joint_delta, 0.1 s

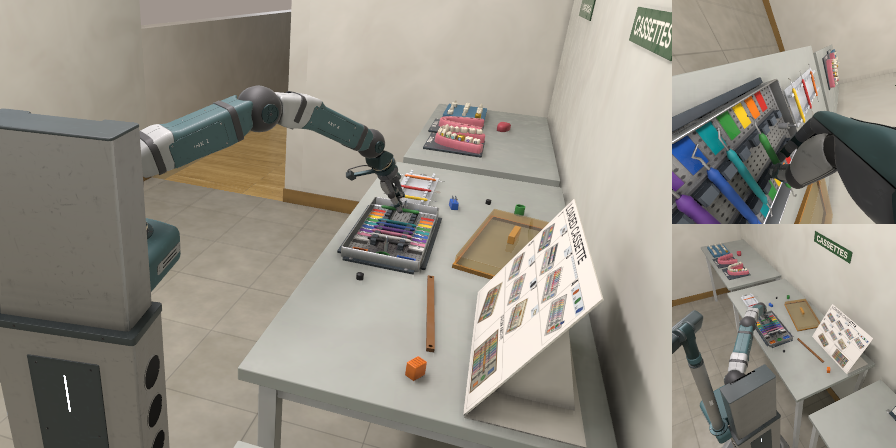R joints 44 64 51 24 -46, 613 -557 56, -16 -45 -88, 98 -16 -9, 0, tips 15 36 124, 16 56 126, 7 45 63. Torso joints 616. Base. Camera -891 -530 656, 91 9 -41, 13 -99 7

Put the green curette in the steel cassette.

R501509508484499501t501508498i501491497m500500500 B500500500
